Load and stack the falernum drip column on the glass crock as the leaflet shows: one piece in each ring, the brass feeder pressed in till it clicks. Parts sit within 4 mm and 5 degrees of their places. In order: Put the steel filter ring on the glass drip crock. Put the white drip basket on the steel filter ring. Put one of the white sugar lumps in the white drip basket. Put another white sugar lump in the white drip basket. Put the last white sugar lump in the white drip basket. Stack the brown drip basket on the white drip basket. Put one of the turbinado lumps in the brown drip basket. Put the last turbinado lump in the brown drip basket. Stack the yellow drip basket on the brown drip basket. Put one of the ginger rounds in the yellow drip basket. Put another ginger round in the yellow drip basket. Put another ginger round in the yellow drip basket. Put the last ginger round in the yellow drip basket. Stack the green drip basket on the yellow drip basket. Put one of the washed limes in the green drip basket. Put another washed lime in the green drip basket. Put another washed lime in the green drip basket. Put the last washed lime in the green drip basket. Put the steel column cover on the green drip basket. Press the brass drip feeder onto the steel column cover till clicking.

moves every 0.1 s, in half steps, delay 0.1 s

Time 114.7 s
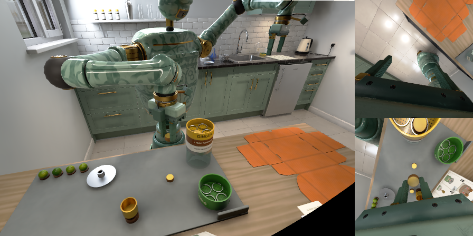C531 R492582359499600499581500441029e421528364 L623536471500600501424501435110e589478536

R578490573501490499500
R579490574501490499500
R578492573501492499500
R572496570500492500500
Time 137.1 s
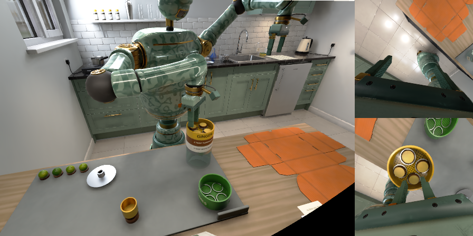C531 R513585385500600500451500413033e446537361 L623536471500600500424500435110e589478536

R506464462
R510484434
R512504413
R515516404
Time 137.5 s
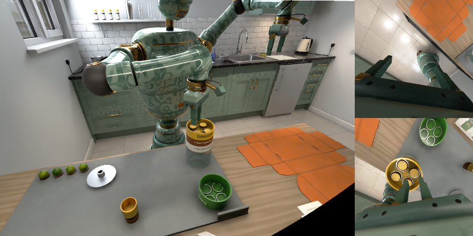C531 R515580374500600500451500413026e445532360 L623536471500600500424500435110e589478536

R515522404
R515526404
R515528404
R515530404
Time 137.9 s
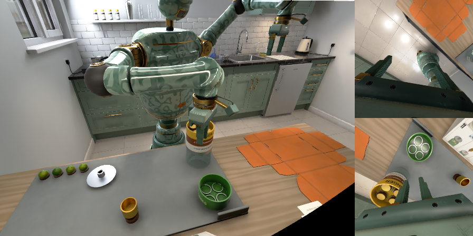C531 R518585352499600501451500413026e446532360 L623536471500600500424500435110e589478536

R514534409
R514550417
R512566430
R509580448
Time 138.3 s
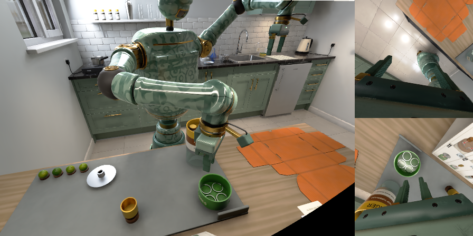C531 R521594333499600501451501413026e454535361 L623536471500600500424500435110e589478536

R506586468
R504574483
R502552493
R500528500
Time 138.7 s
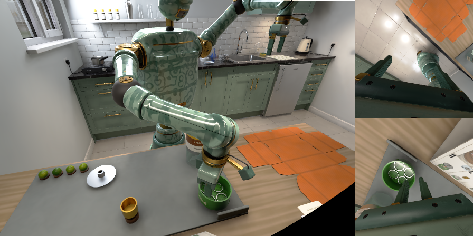C531 R522611326499600501451500413026e461543363 L623536471500600500424500435110e589478536

hold
hold
R500500500
hold
hold
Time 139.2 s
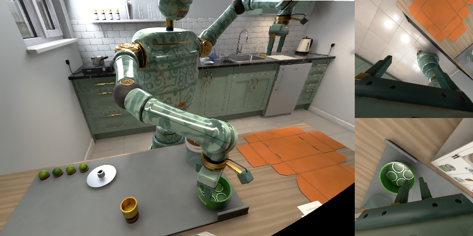C531 R522613326500600500451500413026e462546364 L623536471500600500424500435110e589478536

hold
hold
R500524500
R500548497
R500552497
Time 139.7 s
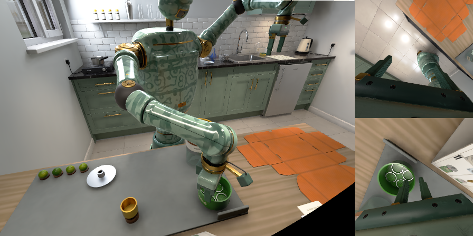C531 R522617326500600500451500413026e463547364 L623536471500600500424500435110e589478536

R500540500
R499522501
hold
hold
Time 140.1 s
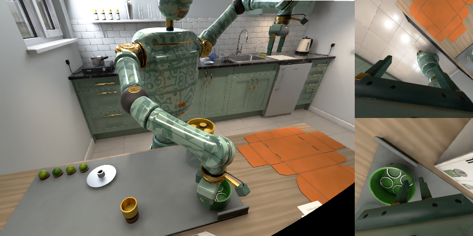C531 R522624326500600500451500413026e465551366 L623536471500600500424500435110e589478536

R499498501500502500474
hold
hold
hold
hold
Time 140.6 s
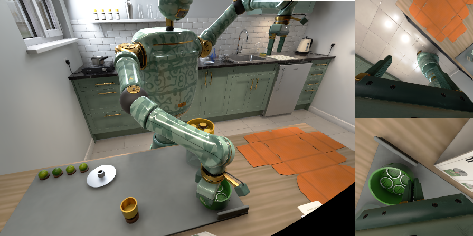C531 R522624326500600500451500413004e465551366 L623536471500600500424500435110e589478536

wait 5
R500470500500494500500
R500438500500490500500
R500412500500486500500
R499398501500482500500
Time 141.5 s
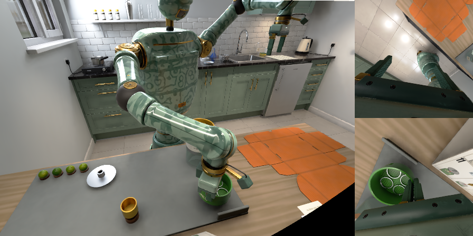C531 R522615326500600500455500410004e463548365 L623536471500600501424500435110e589478536

R500392503501480499500
R500392503501480499500
R500392506500478500500
R501394513500474500500
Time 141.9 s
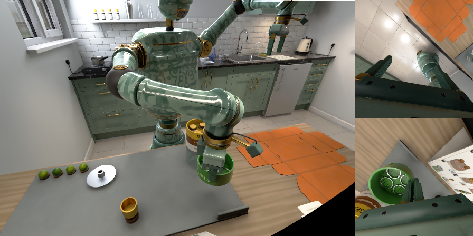C531 R522592326500600500470500405004e460535362 L623536471500600501424500435110e589478536

R506402527500464500500
R507418543500454500500
R509442554501448501500
R511464563501446501500
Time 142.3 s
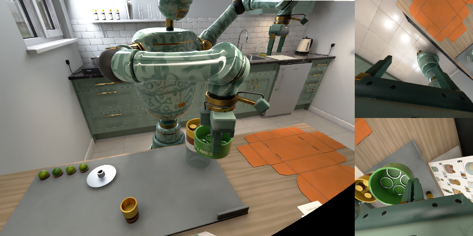C531 R524572333500600499500499400004e458523362 L623536471500600501424500435110e589478536

R511484568500446500500e493498498
R513494570500446500500e492500500
R513500570503448500500e496498501
R512502573503446500500
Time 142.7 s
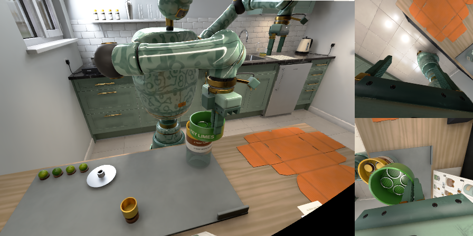C531 R526569348500600499541499409004e456520362 L623536471500600501424500435110e590478536

R512502573500446500500
R512502573500446500500
R511502571500448500500
R510502570501448501500
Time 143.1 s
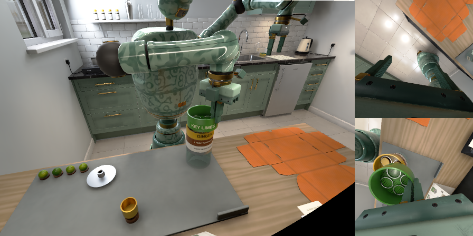C531 R529570364500600499575499434004e457519362 L623536471500600501424500435110e590478536

R510500561501454501500
R509500549500464500500
R504500529501480499500
hold
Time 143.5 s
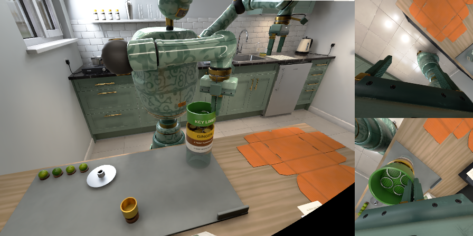C531 R532571376500600499592499460004e461518363 L623536471500600500424500435110e590478536

hold
hold
hold
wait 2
R499514499
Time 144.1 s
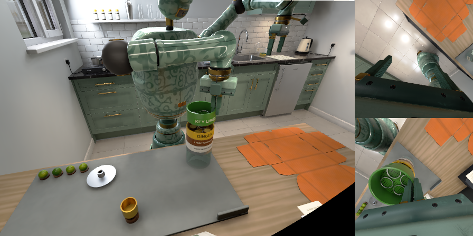C531 R532571376501600500592499461004e461518363 L623536471500600500424500435110e590478536

R499528496500502503500
R500528497
R500522500500502500500
R499518501
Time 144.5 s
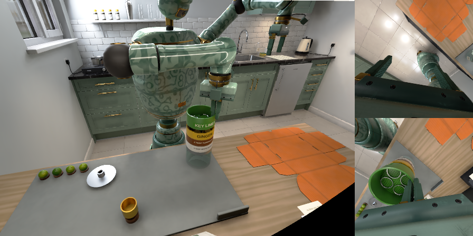C531 R532575376499600500592501460004e461521363 L623536471500600500424500435110e590478536

R499514501
hold
R499502501500500500514
hold
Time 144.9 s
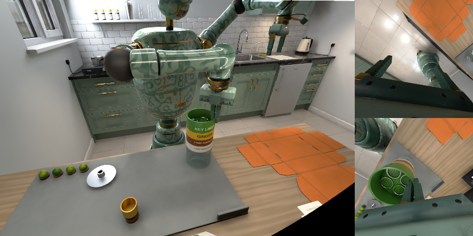C531 R532579376500600500591500459004e461523363 L623536471500600500424500435110e590478536

hold
hold
hold
hold
R500474500
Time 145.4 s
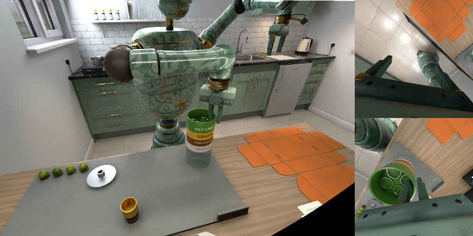C531 R532579376500600500591500459018e461523363 L623536471500600500424500435110e590478536

R494450500500500500526
R477450499499502499500
R453462497497506500500
R424482494499510501500
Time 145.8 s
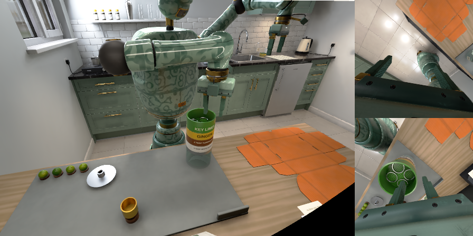C531 R528570376500600499591499458044e459518363 L623536471500600500424500435110e590478536

R404498493499510501500
R397508491497510503500
R396512490497512503500
R396514487497512503500
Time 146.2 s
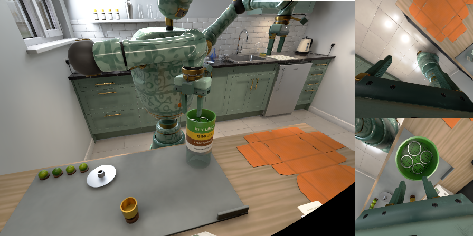C531 R508570374499600497587499451044e440518361 L623536471500600500424500435110e590478536

R396516484498512504500
R395516483498512504500
R397514483497512503500
R398516480497512503500
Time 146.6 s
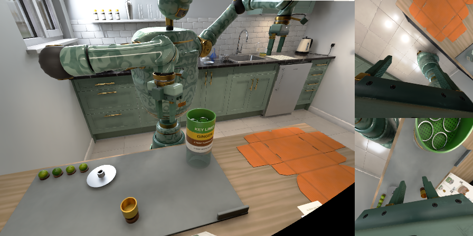C531 R485573371498600496582499443044e417521365 L623536471500600500424500435110e590478536

R396516479497512506500
R393514478497510506500
R395514480497510503500
R396514481497512503500
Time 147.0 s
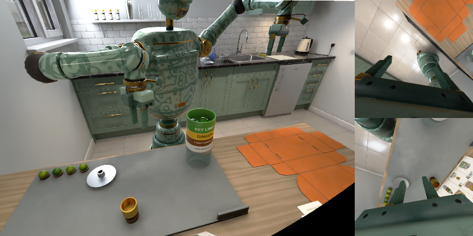C531 R462577367496600494577499437044e396527377 L623536471500600500424500435110e590478536

R396514484498510504500
R394512488498510504500
R394512491497512506500
R393514495497512506500e451522588
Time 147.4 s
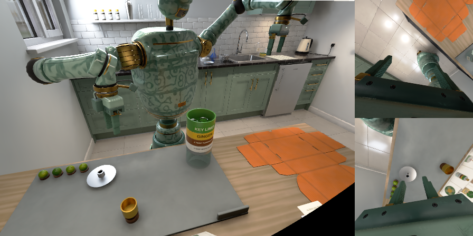C531 R439580364494600493572500430044e379534394 L623536471500600500424500435110e590478536

R394514500497510503500e456522592
R394514502497510503500e465516592
R394512505497510506500e472504588
R391514505497512506500e479504584
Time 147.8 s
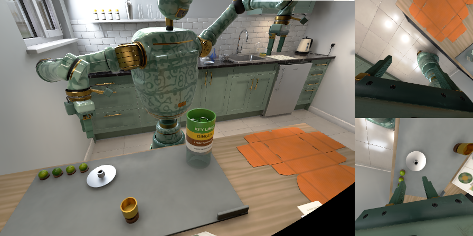C531 R416583365492599492566499425044e369538415 L623536471500600500424500435110e590478536

R395518504498512504500
R401532504498512504500
R409550505498512504500
R430572504498512504500e497500538
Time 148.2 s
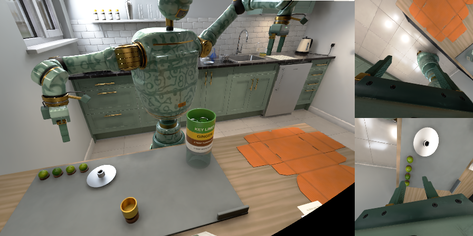C531 R395589366489599492559500419044e366539432 L623536471500600500424500435110e590478536

R453590502498510504500e498486515
R474598502498508504500e497482500
R490596501497506503500e499492487
R496578501499506501500e501500480
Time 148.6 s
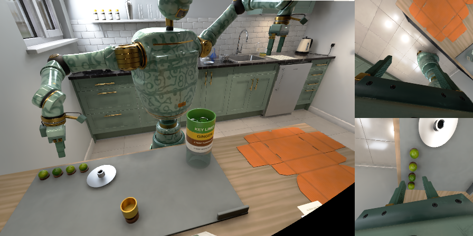C531 R386609367486599492553500415044e365538436 L623536471500600500424500435110e590478536

R497554500499504501500e501498480
R500528500
hold
hold
